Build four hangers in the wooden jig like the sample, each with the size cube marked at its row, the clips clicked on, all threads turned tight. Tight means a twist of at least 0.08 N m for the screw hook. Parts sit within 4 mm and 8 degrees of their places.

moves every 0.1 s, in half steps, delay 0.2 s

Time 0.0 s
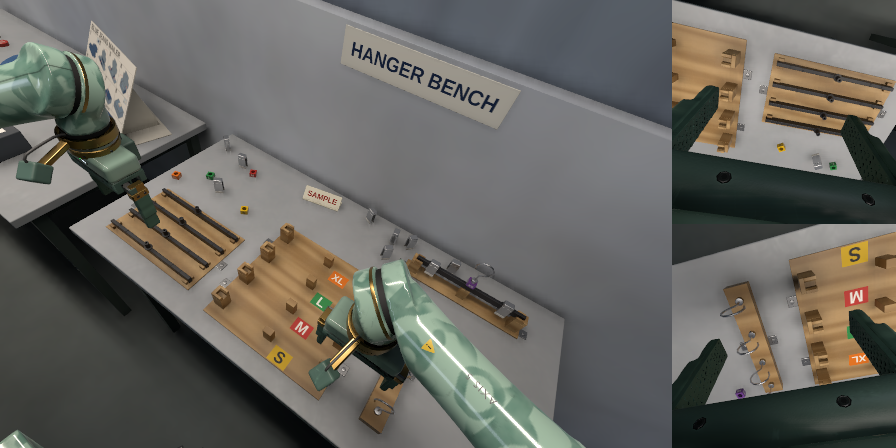C550 R524625285499600499416500555110e562567224 L423606340500600500416500555110e357573319

hold
L496514508500512500500
L492538520500528500460
L487564534500546500460
R499498498 L480584545500560500460
L479594548500568500461
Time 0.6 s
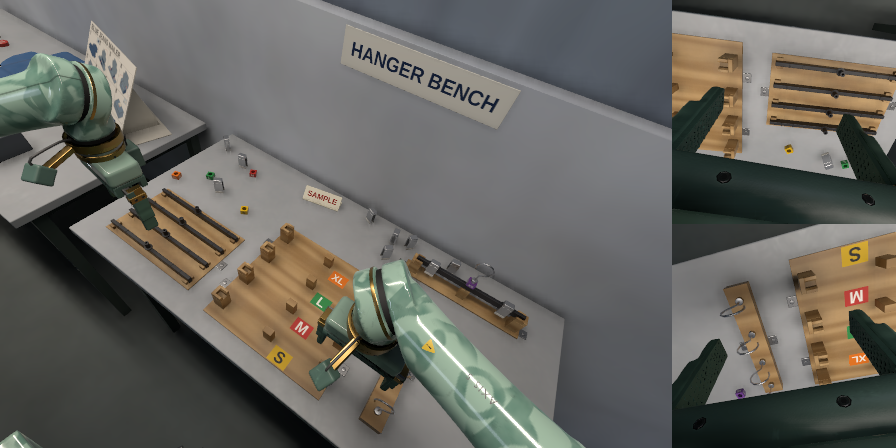C550 R524625285499600499416500555110e562567224 L422614344500600499429500570071e356578320

L478596550502570499500
L478596552502570499500
L478596552502570499500
L478596552502570499500
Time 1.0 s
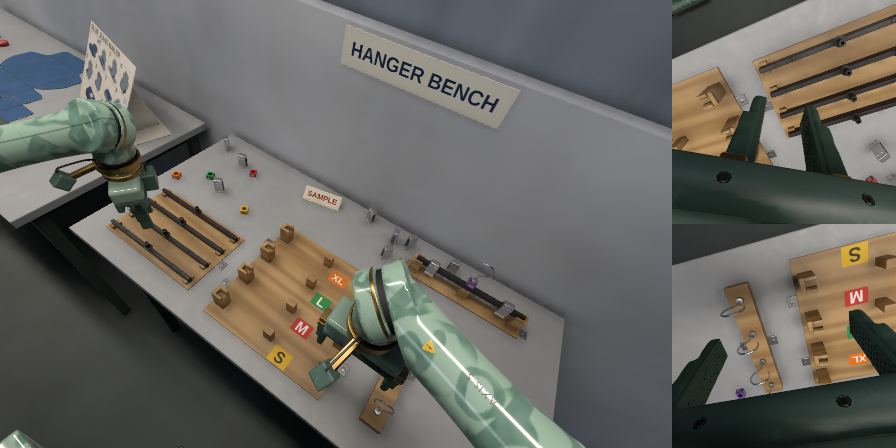C550 R524624285499600499416500555110e562567224 L417635355500600499473501596032e354591321

L478596552502570499500
L481592549502568499500
L483586547502564499500
L484574540502554499500
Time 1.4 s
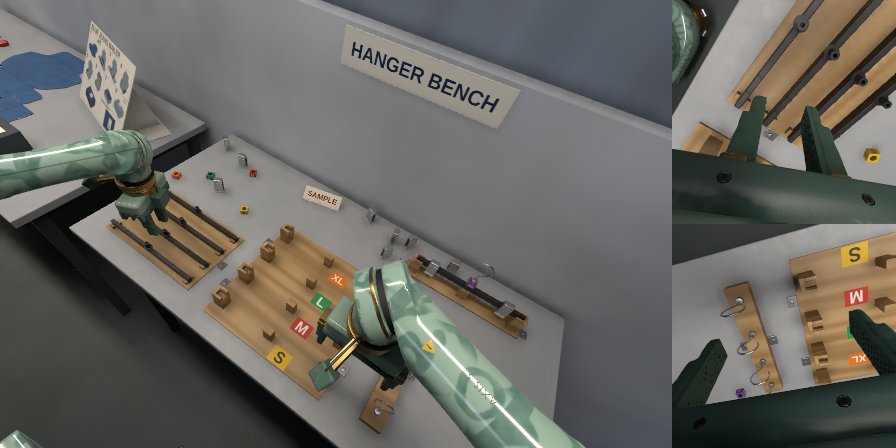C550 R524624285499600499416500555110e562567224 L413656366500600499524501597032e355599322

L487556530502542499500
L492534518502526499500
L498512507502512499500
L501500502
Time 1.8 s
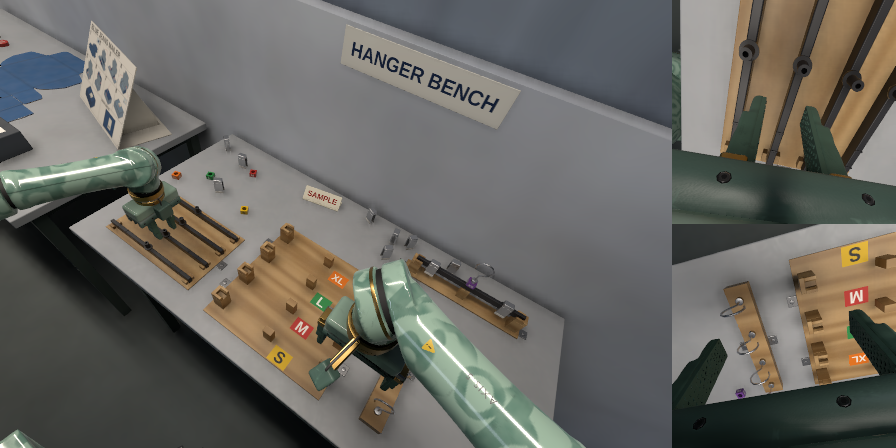C550 R524625285499600499416500555110e562567224 L410669373500600499554501584032e358604324

hold
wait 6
L499498498 B502500500
B506500500
B510500501
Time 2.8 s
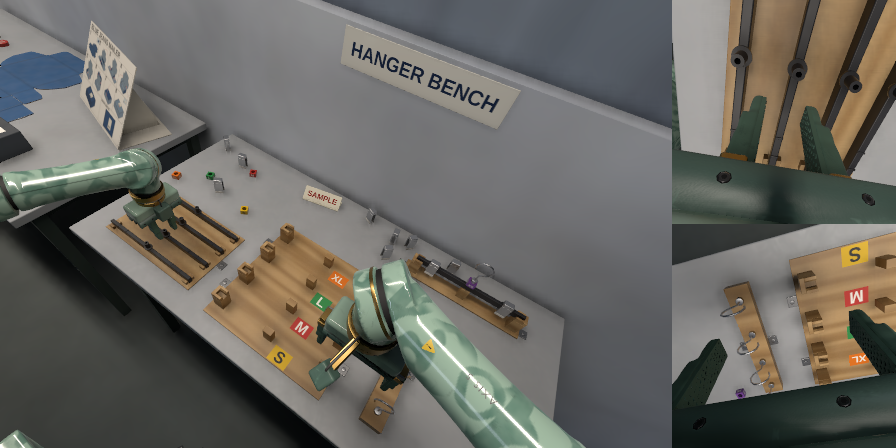C550 R524624285499600499416500555110e562567224 L410669373500600500555500584032e358604324

L503500501 B513500501
B517500501
B519501501
B521501501
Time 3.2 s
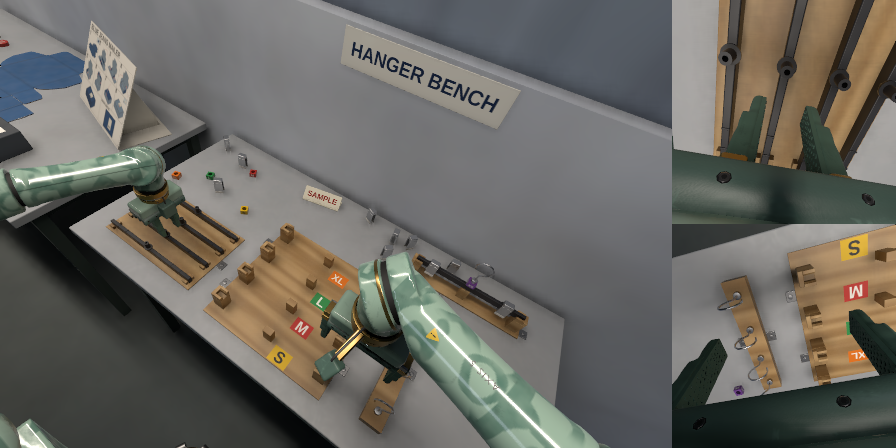C550 R526625289499600499416500555110e565567229 L412669377500600500555500584032e361604328

B523500501
B524500501
B523500501
B523500501
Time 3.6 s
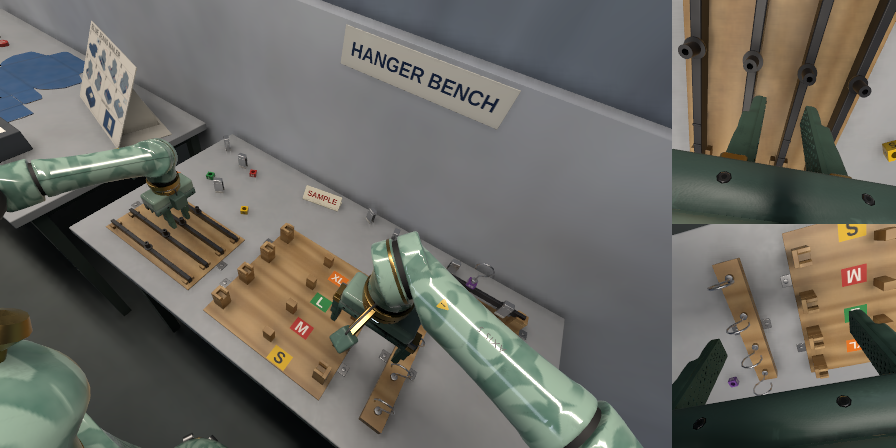C550 R531624297499600499416500554110e570567238 L417669385500600500554500584032e365604336

B522501501
B519501501
B517500500
B514500500
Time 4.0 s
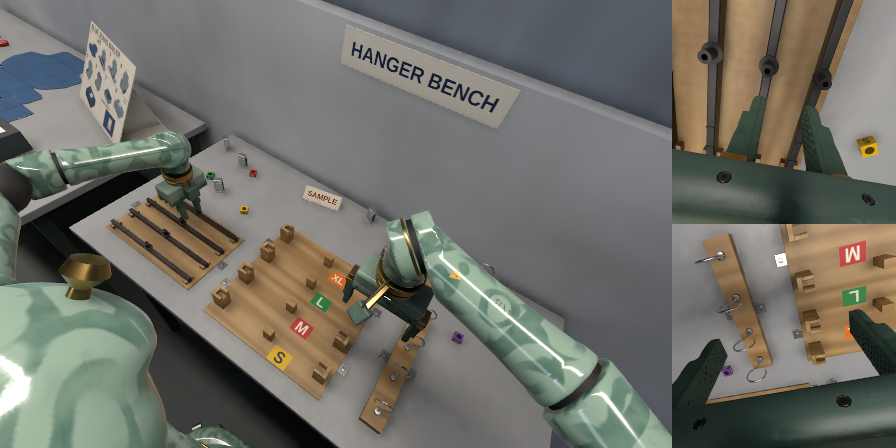C550 R536625306499600499416500554110e575567246 L422669393500600500554500584032e370604344

B511500501
B507500501
hold
hold
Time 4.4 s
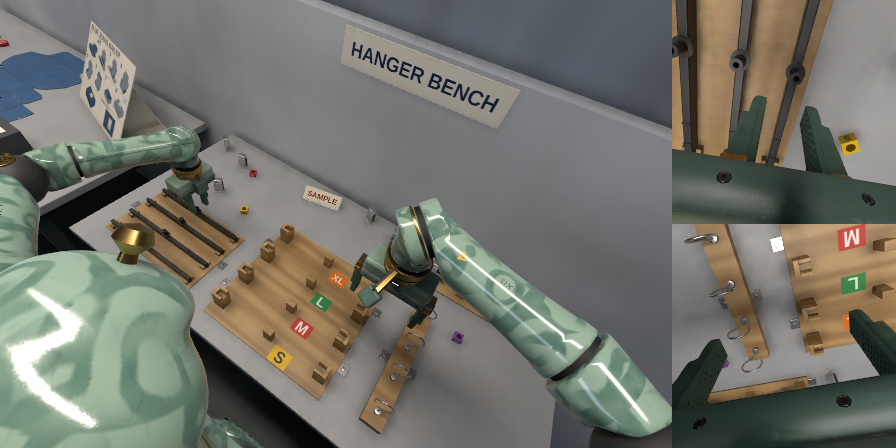C550 R539625311499600499416500554110e578567250 L424669398500600500554500584032e373604348

hold
hold
hold
L503522501
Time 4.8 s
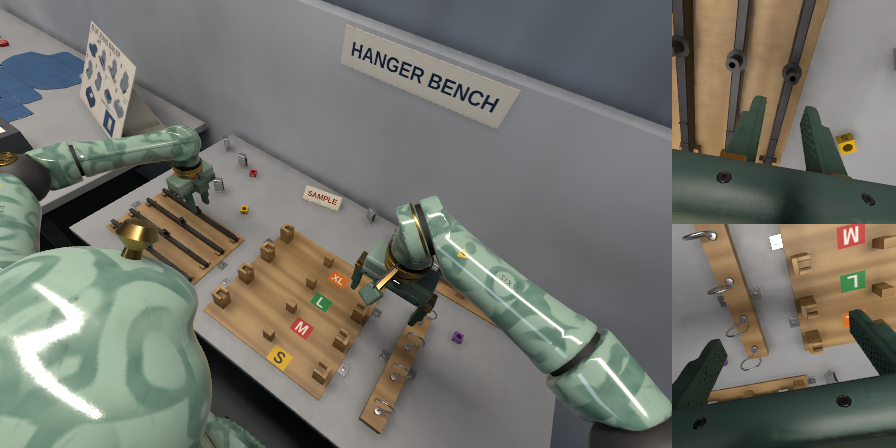C550 R539624311499600499416500554110e578567250 L424668398500600500554500584032e372604348

L503542503
L503552503
L501550502
L499540498
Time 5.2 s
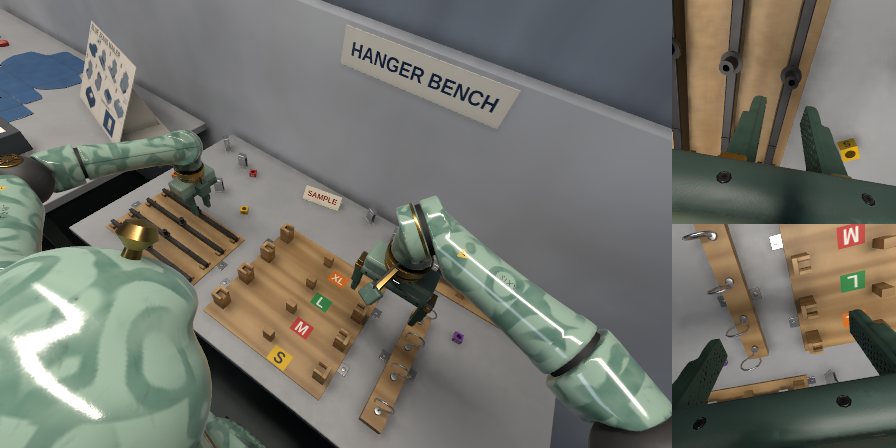C550 R539625311499600499416500554110e578567250 L425675398500600500554500584032e374607349

L499528498
L500514500
L500504500
hold
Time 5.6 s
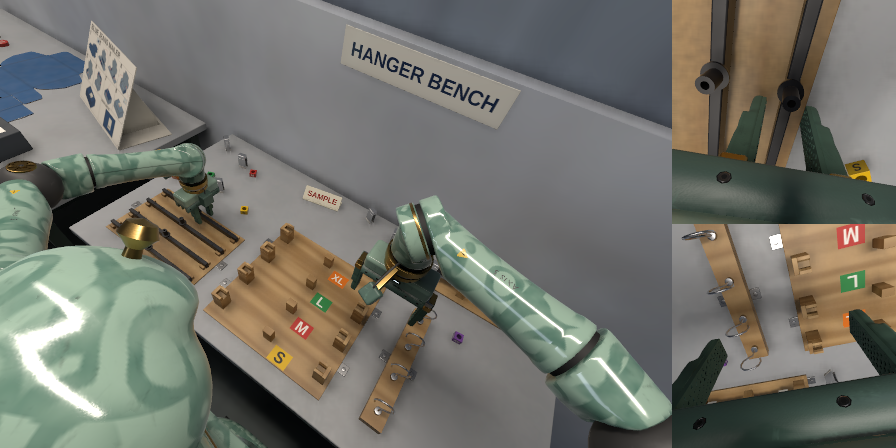C550 R539624311499600499416500554110e578567250 L425683398500600500554500584032e375610349

hold
L499498498500500500468
hold
hold
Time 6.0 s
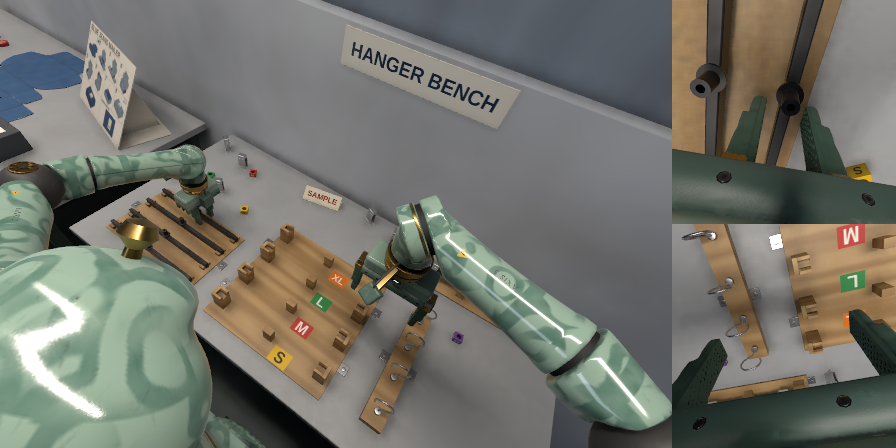C550 R539624311499600499416500554110e578567250 L425683398500600500554500584015e375610349

hold
L500496500
L500476500
L503452497
L526436489
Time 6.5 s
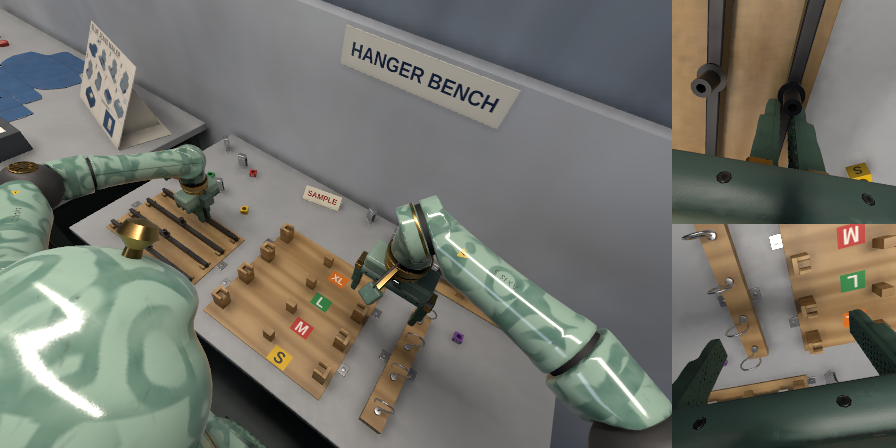C550 R539625311499600499416500554110e578567250 L425681399500600500554500584009e375609349

L552432480
L581440472
L602452465
L613466459e567484530
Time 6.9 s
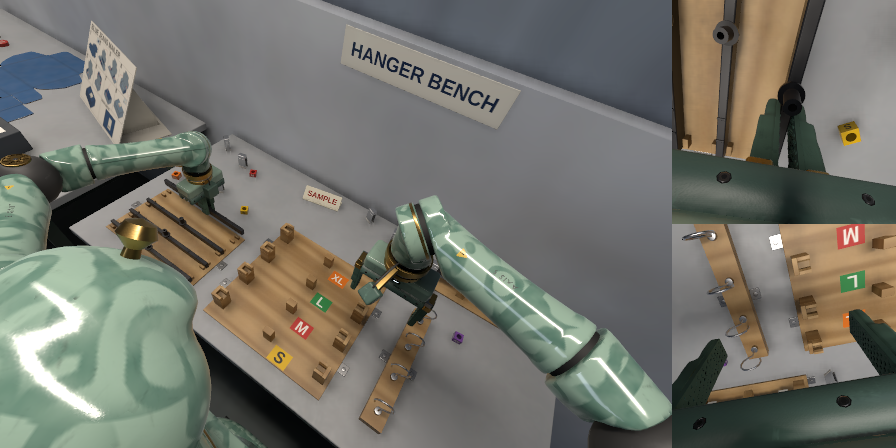C550 R539624311499600499416500554110e578567250 L435668395500600500554500584009e378605351

L617474458
L617480458
L617484460
L617488460
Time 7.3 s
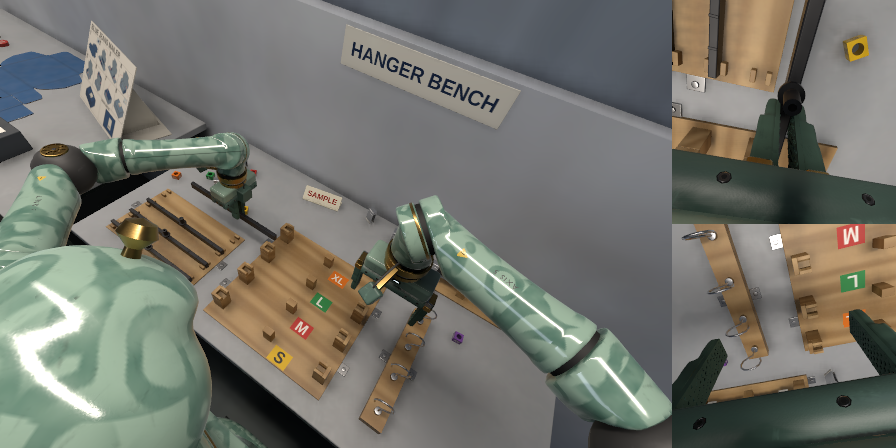C550 R539625311499600499416500554110e578567250 L460662386500600500554500584009e394602357

L618490457
L616494456
L617496458
L617500458
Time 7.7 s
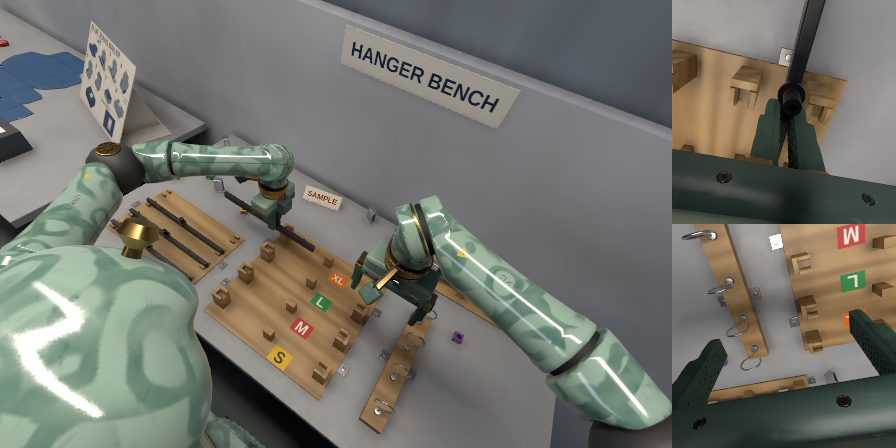C550 R539625311499600499416500554110e578567250 L486660377499600499554501584009e416601359

L617502458
L613506459
L603512462
L581518470
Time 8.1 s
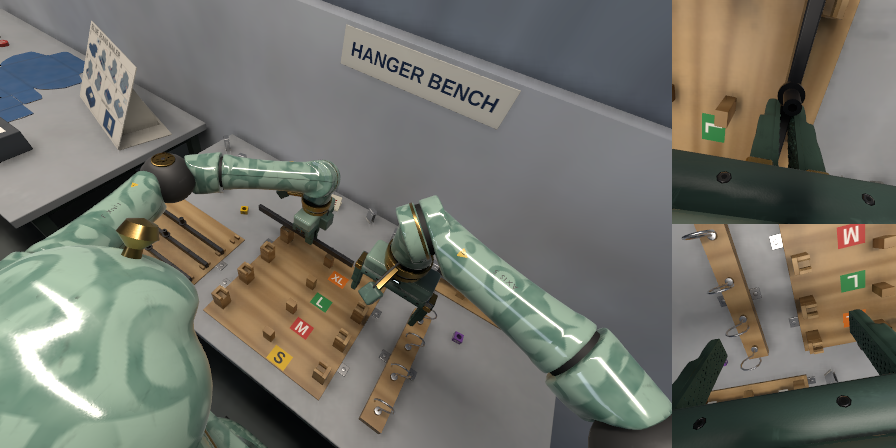C550 R539625311499600499416500554110e578567250 L511661368499600499554501584009e441602354

L557520480
L529514492
L508508497
hold
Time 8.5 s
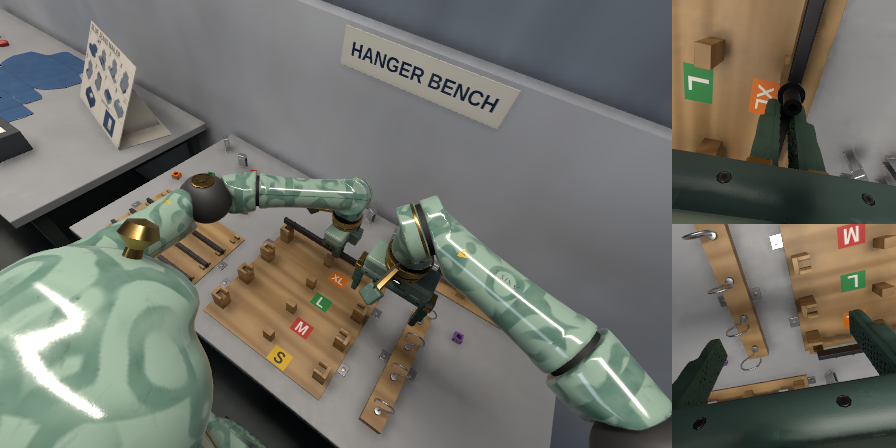C550 R539625311499600499416500554110e578567250 L525665363500600500554501584009e454605347

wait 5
L498498501
hold
hold
L497500499
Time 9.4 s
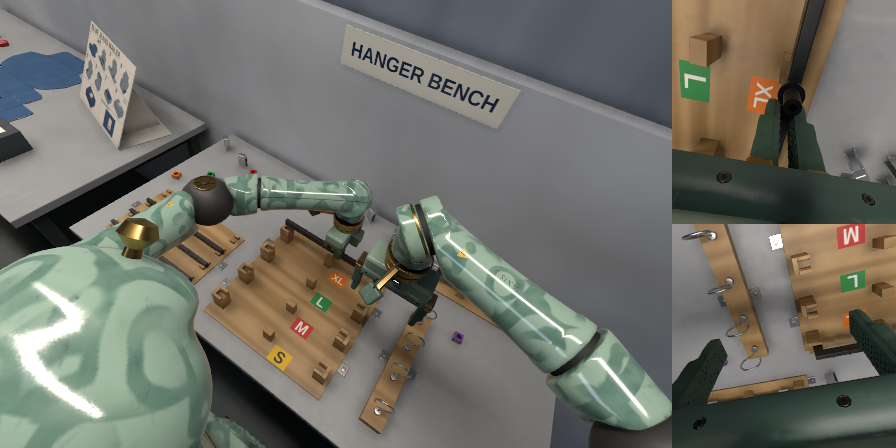C550 R539625311499600499416500554110e578567250 L524665364500600500554500584009e454605347

hold
hold
L501502497499500498500
L503506497499500496500
L503510497498500494500
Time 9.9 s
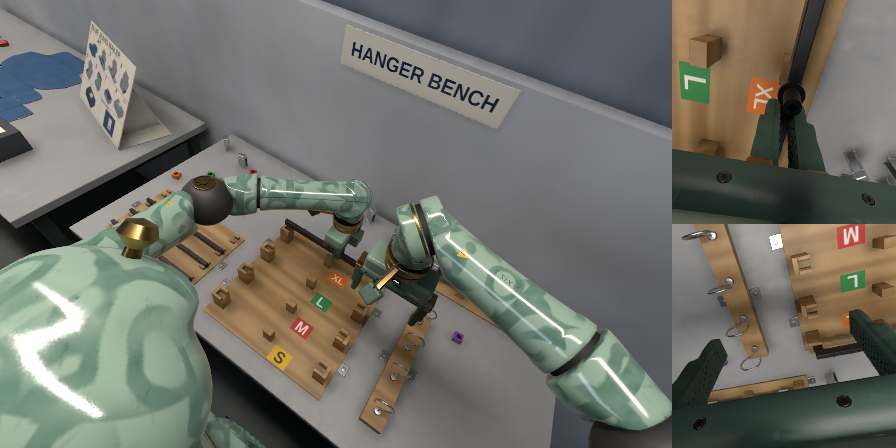C550 R539625311499600499416500554110e578567250 L524665363500600500554500584009e453605348

L502510499
L500510500499500496500
L499510498
L496508501
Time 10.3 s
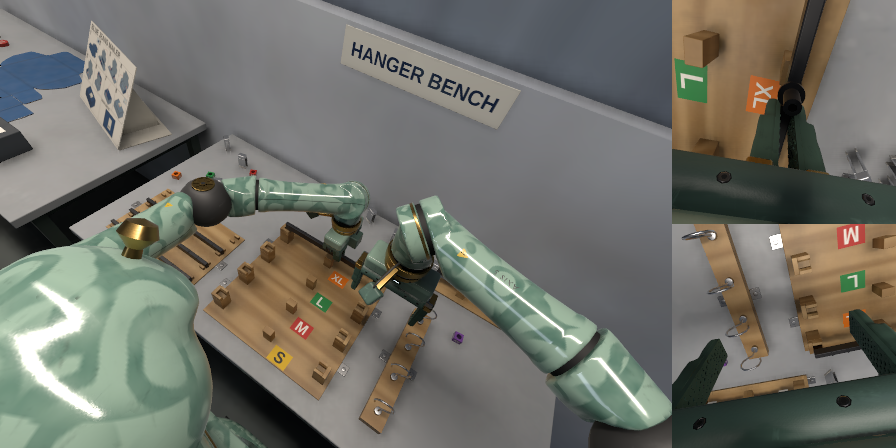C550 R539625311499600499416500554110e578567250 L525668363503600498554500584009e452607348

L492504503
L494504502501500502500
L498508501501500504500
L498510501504500505500
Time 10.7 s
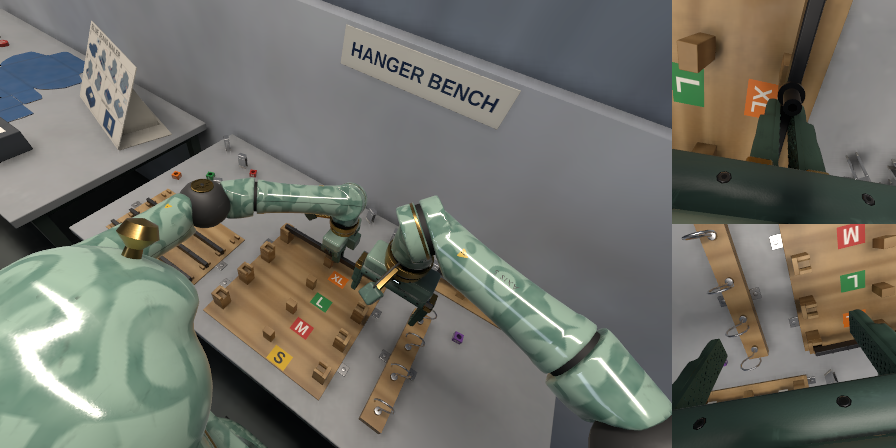C550 R539625311499600499416500554110e578567250 L524670363504600498554500584009e452608348

L500510500
L499508498503500503500
hold
hold
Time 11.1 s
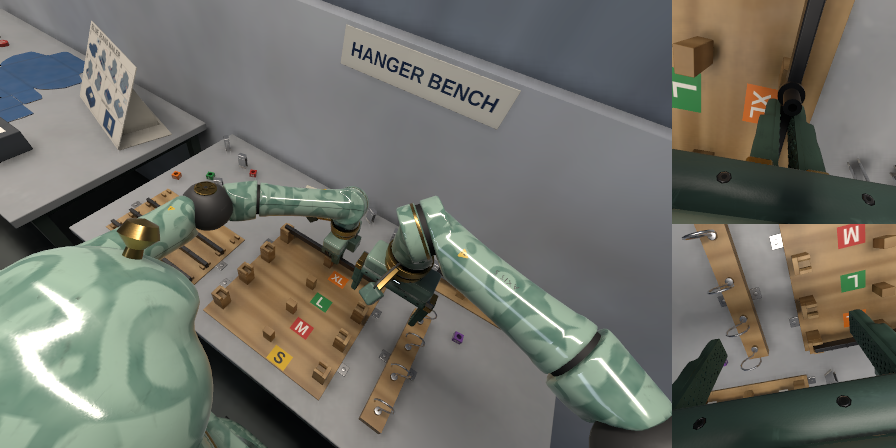C550 R539625311499600499416500554110e578567250 L524672364501600500554500584009e454609347

L500498500
hold
hold
hold
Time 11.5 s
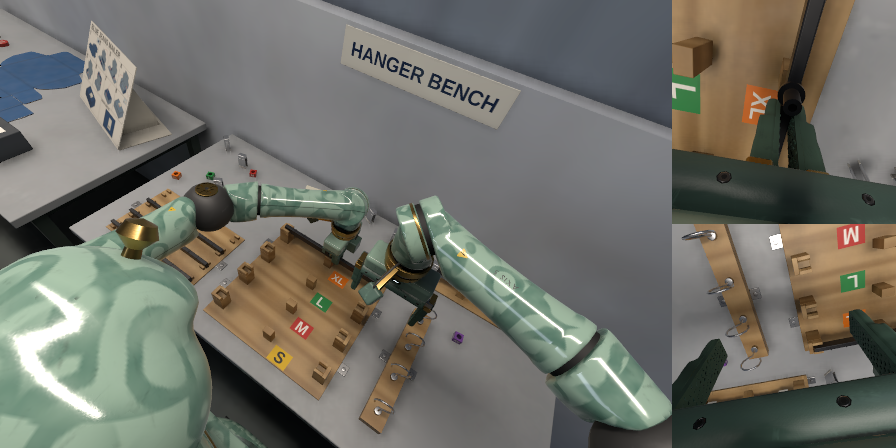C550 R539625311499600499416500554110e578567250 L524672364500600500554500584009e454609347

L499500498500500500519
hold
hold
hold
L500494500
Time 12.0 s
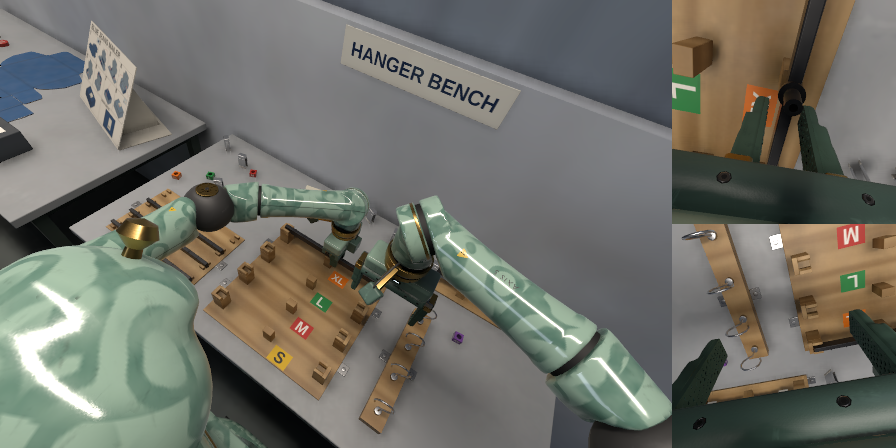C550 R539625311499600499416500554110e578567250 L524672364500600500554500584028e454609347

L500474500
L496452499
L480436503
L460430507500500500504
L429442514
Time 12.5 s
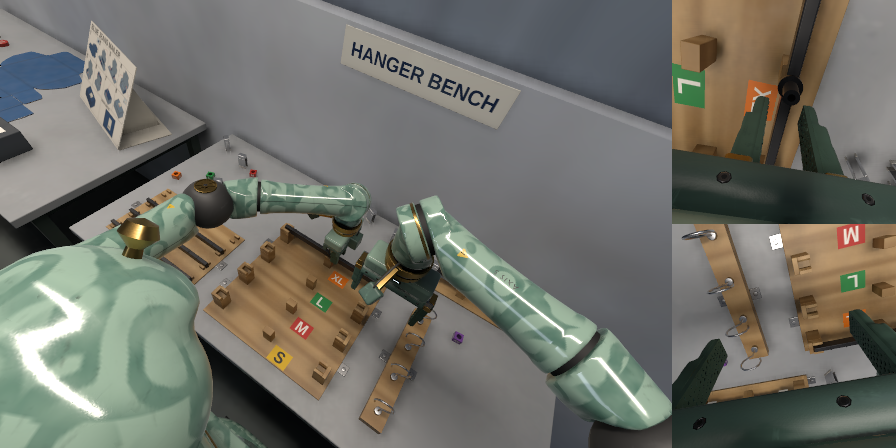C550 R539625311499600499416500554110e578567250 L523665364500600500554500584028e451604349

L403460521
L388478524
L383490523
L383500523
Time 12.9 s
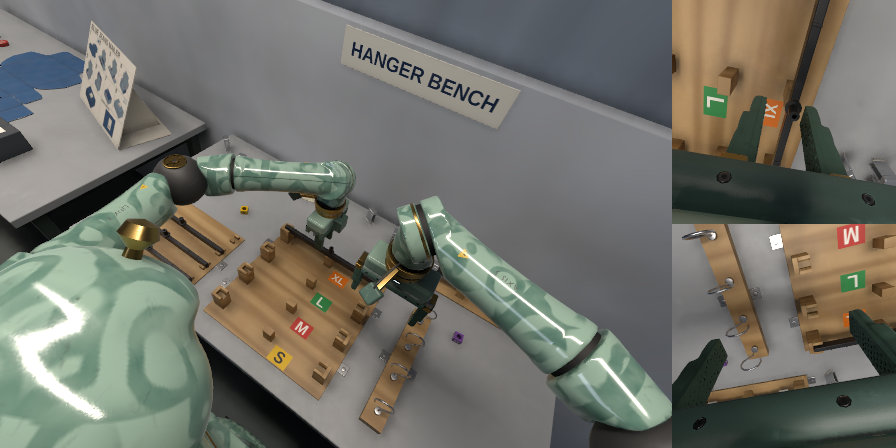C550 R539625311499600499416500554110e578567250 L507654367501600501554499584032e432599357

L385508523
L385514523
L384516525
L384520525
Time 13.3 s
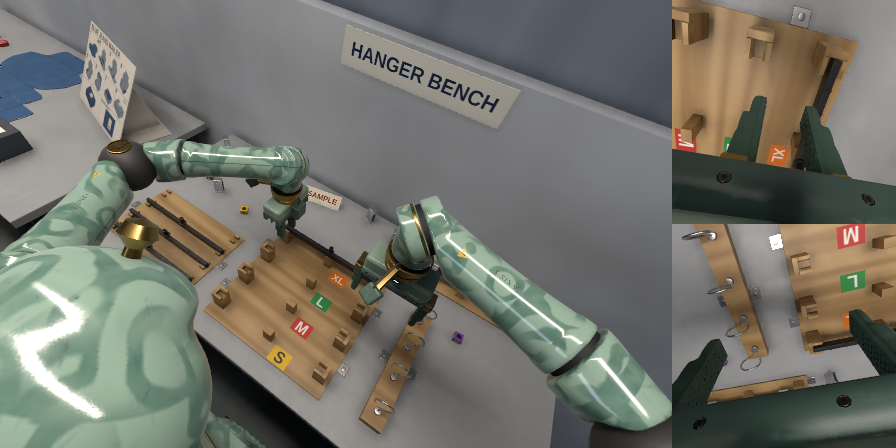C550 R539625311499600499416500554110e578567250 L483655373501600501554499584032e408600359

L385524523
L387526522
L388526524
L390528523
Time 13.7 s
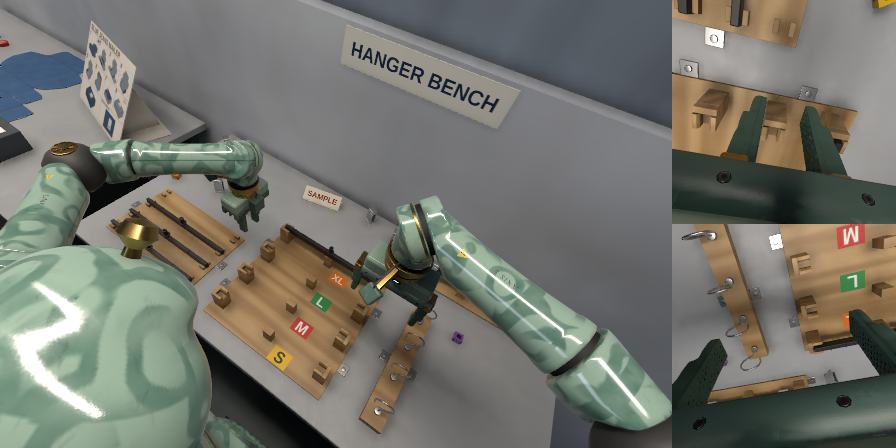C550 R539625311499600499416500554110e578567250 L458659378501600501554499584032e386603355

L391532523
L393536520
L399538520
L417538518
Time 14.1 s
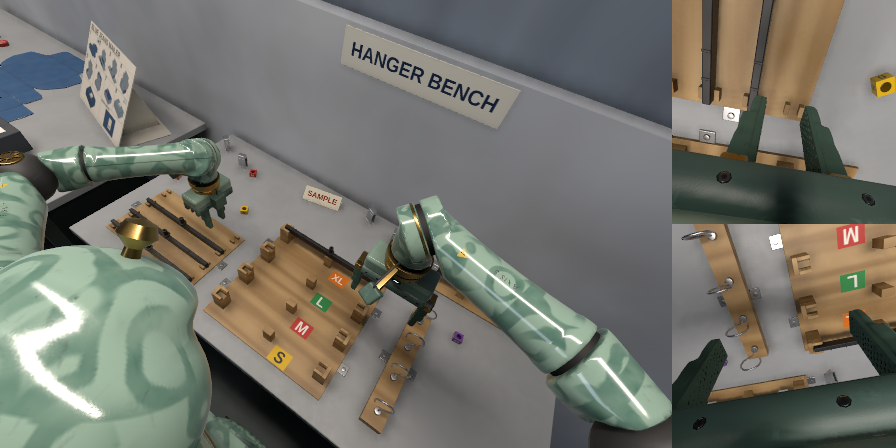C550 R539625311499600499416500554110e578567250 L434666383501600500554499584032e369605346

L439538513
L466544505
L488548502
L500542500
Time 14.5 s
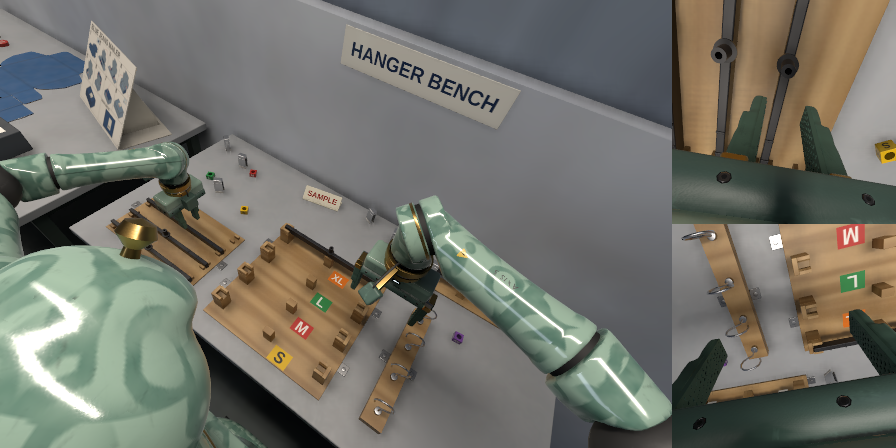C550 R539624311499600499416500554110e578567250 L418675387501600500554500584032e363606341

L502528499
L499514498
L499504498
hold
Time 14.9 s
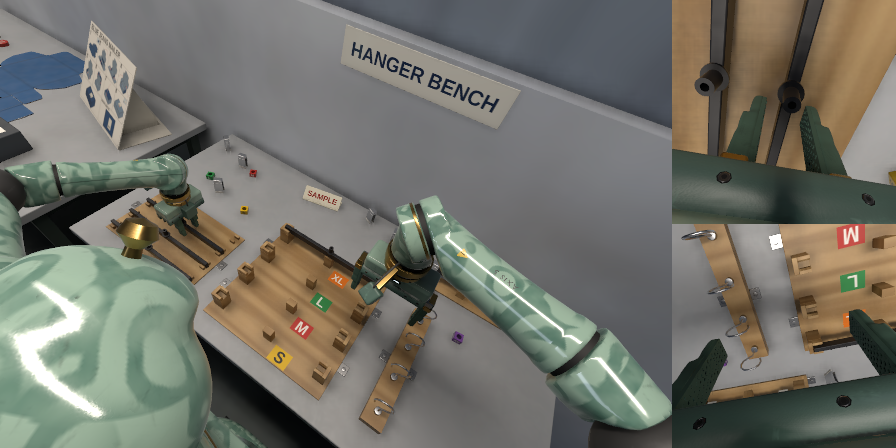C550 R539625311499600499416500554110e578567250 L417683387500600500554500584032e364608342

hold
hold
Le501492502
L502498499
hold
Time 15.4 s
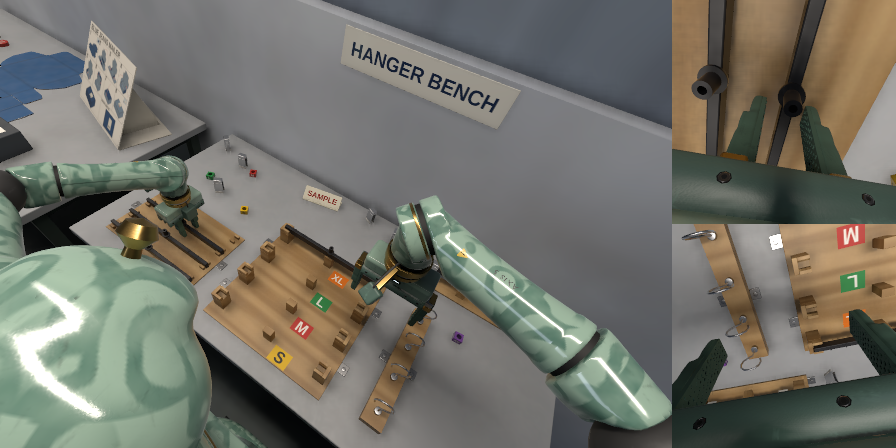C550 R539625311499600499416500554110e578567250 L417683387500600500554500584032e364607342

hold
hold
L502498499500500500468
hold
L499500498
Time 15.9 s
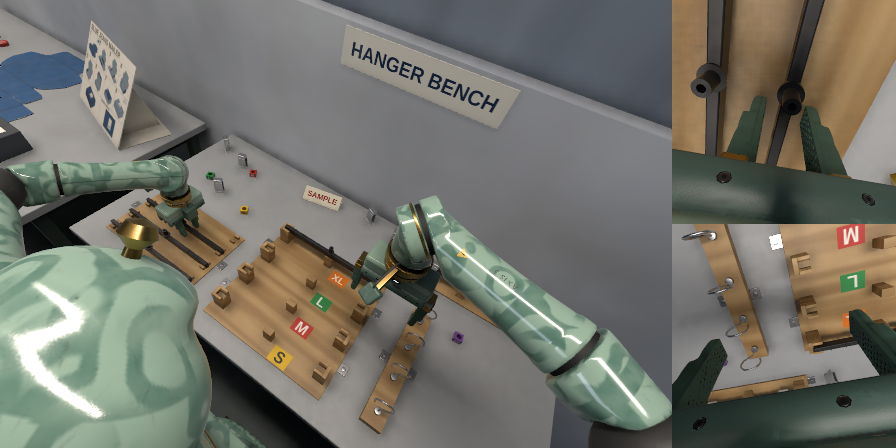C550 R539624311499600499416500554110e578567250 L418683387500600500554499584027e364607342

hold
L497488499
L500464500
L516446492
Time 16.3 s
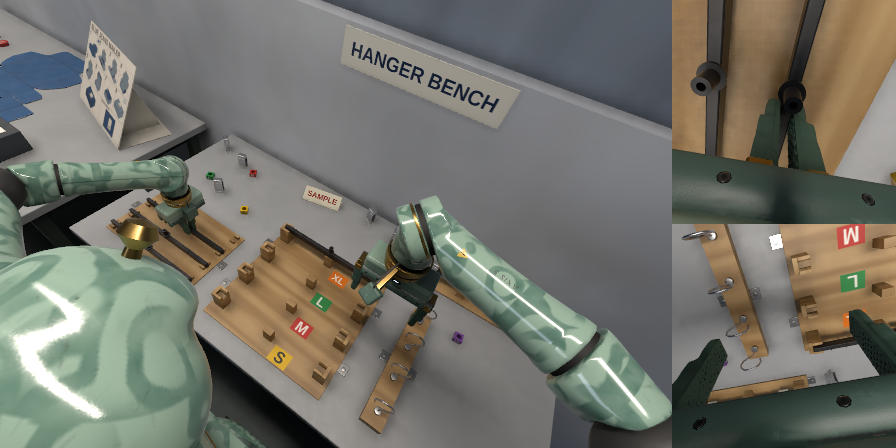C550 R539625311499600499416500554110e578567250 L418682387500600500554500584009e364607342

L542438481
L570442470
L594452459498500501500
L607462455
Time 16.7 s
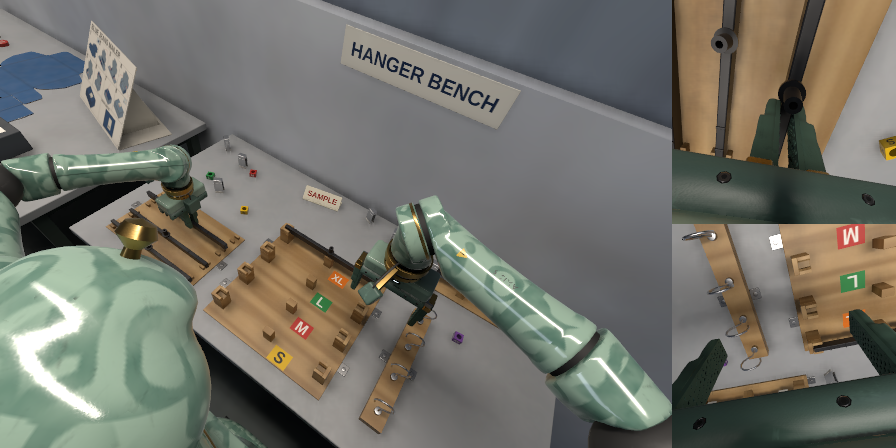C550 R539624311499600499416500554110e578567250 L426670383500600501554499584009e366604344

L611468453
L610474451
L612478451e585490538
L612480451
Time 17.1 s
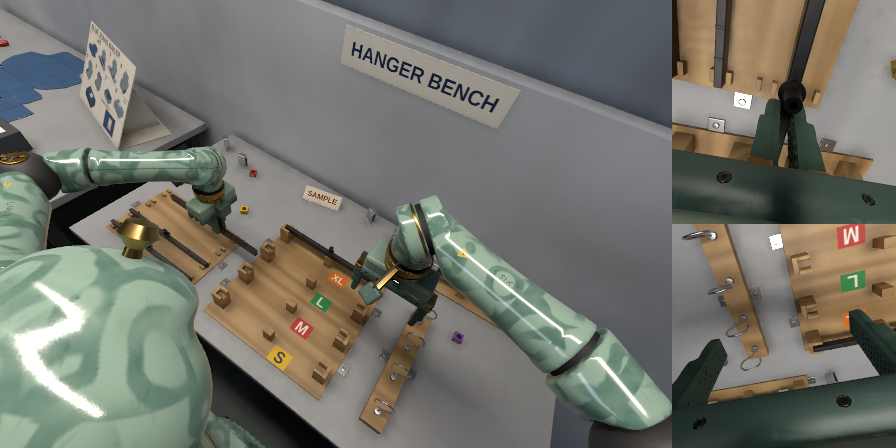C550 R539625311499600499416500554110e578567250 L450663373500600500554500584009e380604352

L612482451
L612486451
L611488449
L611492449
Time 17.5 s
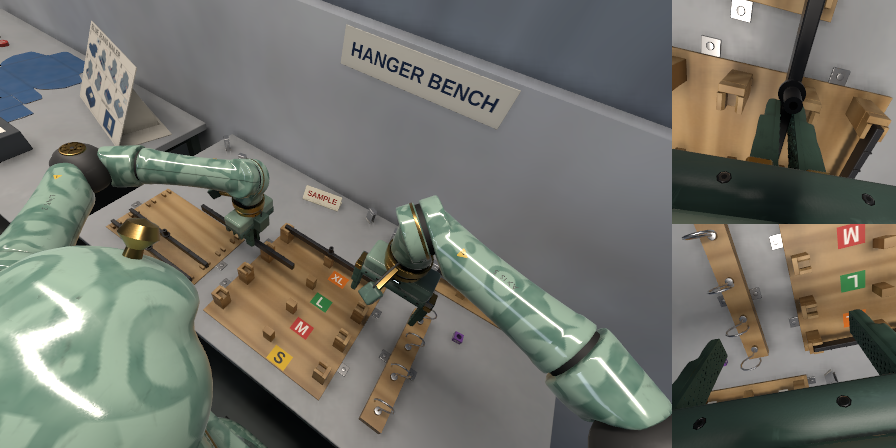C550 R539624311499600499416500554110e578567250 L474660362500600500554500584009e402602359

L614496450
L610502451
L605508453
L586518462
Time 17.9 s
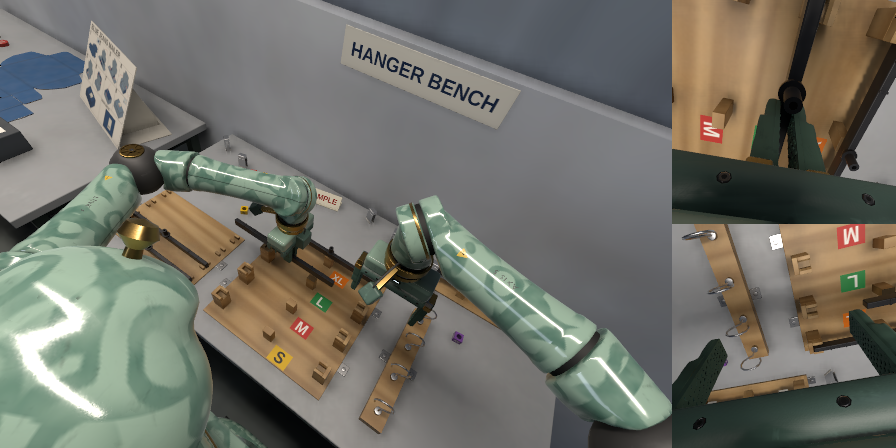C550 R539625311499600499416500554110e578567250 L498659352499600500554501584009e427601358

L561530475
L533528486
L513516494
L502506499
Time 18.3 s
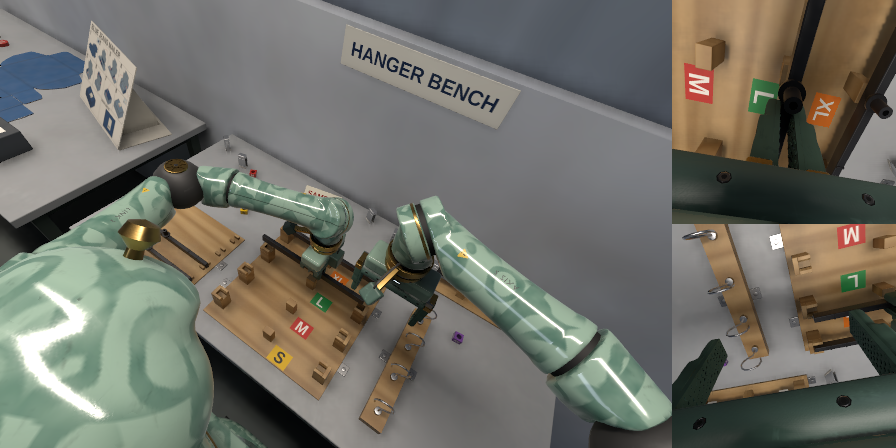C550 R539625311499600499416500554110e578567250 L513664345500600500554501584009e441604354

L498502501
hold
hold
hold
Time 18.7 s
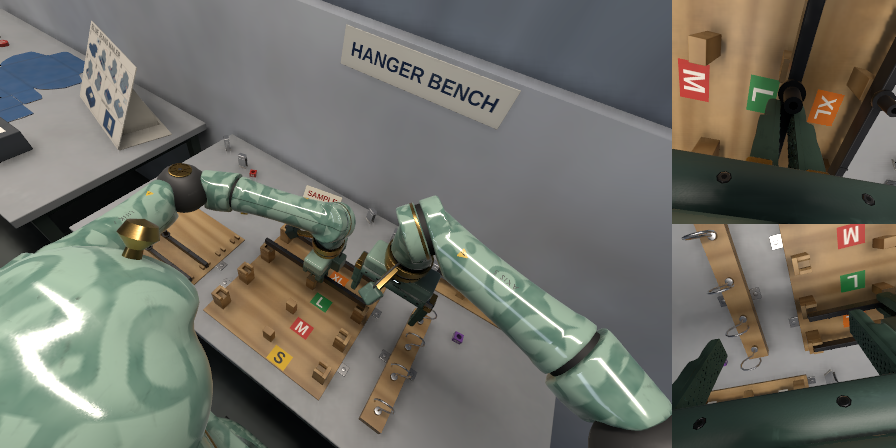C550 R539625311499600499416500554110e578567250 L513665345500600500554500584009e441605354

hold
hold
hold
L497498499
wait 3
L502502499
L503506497499500496500
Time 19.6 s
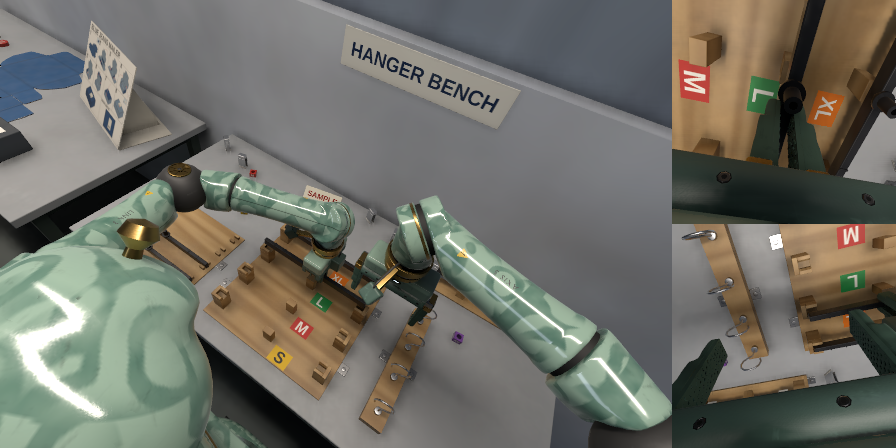C550 R539625311499600499416500554110e578567250 L513665345500600500554500584009e441605354

L503508497496500495500
L501508497
L499510498499500498500
L499510498499500496500
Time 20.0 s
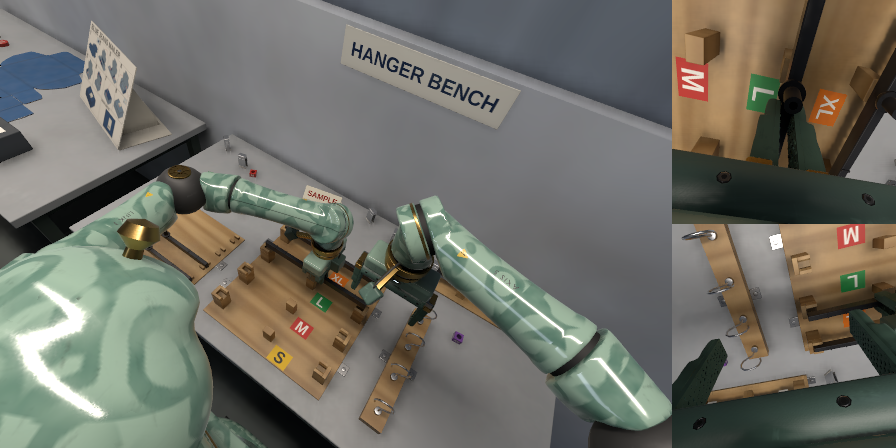C550 R539625311499600499416500554110e578567250 L513667345502600498554501584009e440607354

L498508501
L495506504
L492506503501500502500
L496506499503500503500
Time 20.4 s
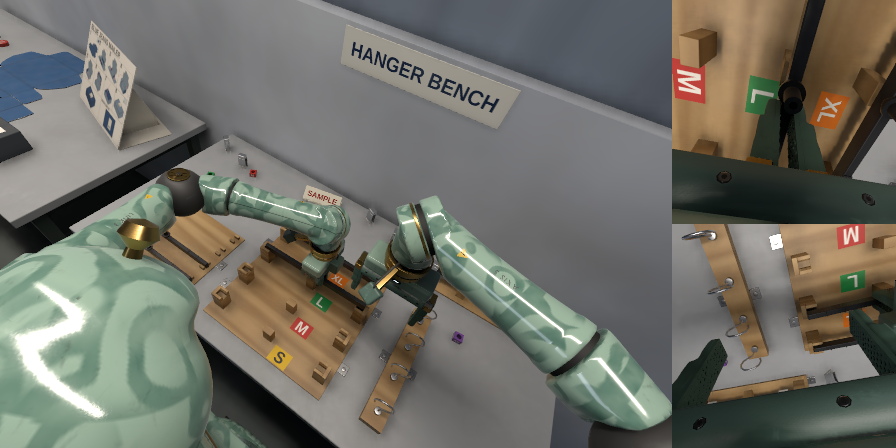C550 R539625311499600499416500554110e578567250 L513669345504600497554500584009e439609354

L498508501504500505500
L500510500
L501510497503500503500
L501508497
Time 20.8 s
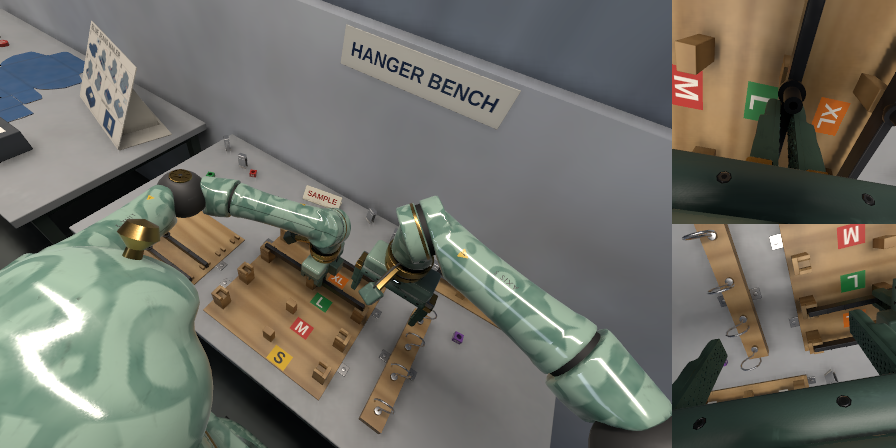C550 R539624311499600499416500554110e578567250 L513671345501600499554500584009e441609354

L499504498500500500500
hold
hold
L500500500
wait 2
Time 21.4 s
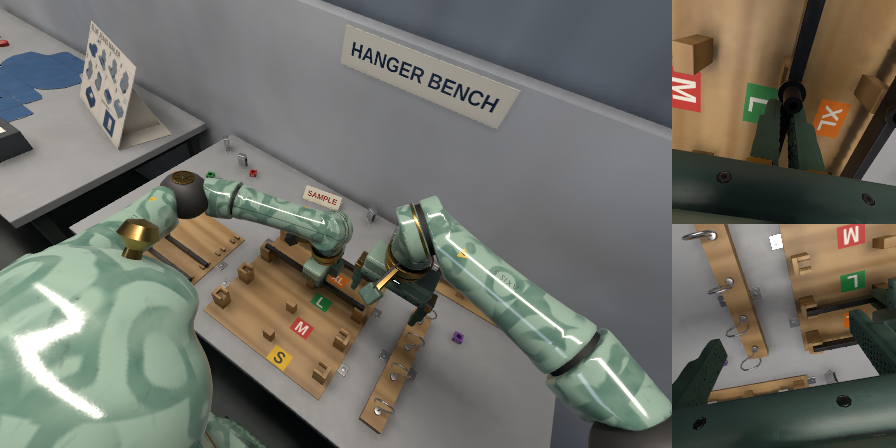C550 R539625311499600499416500554110e578567250 L513672345500600500554500584009e441609353

hold
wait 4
L500500500500500500519
hold
L499498498
